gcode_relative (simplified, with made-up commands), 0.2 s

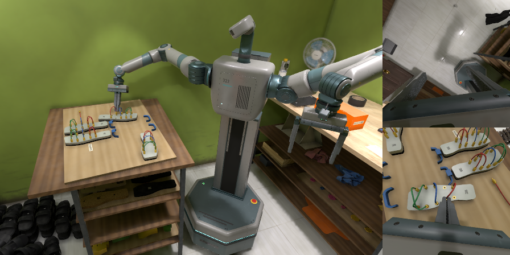R 153 -779 69, 45 17 -88, 30 -95 -2, 2. L 471 381 319, 0 0 -100, 0 -100 0, 128. Base. Camera 1315 276 833, -79 -34 -51, -42 91 4

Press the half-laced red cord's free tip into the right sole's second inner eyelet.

T1 G91 G1 X0.0 Y0.1 Z-12.5 A0.6 B0.4 C0.3 S0.3
T2 G91 G1 X-0.2 Y0.9 Z-0.2
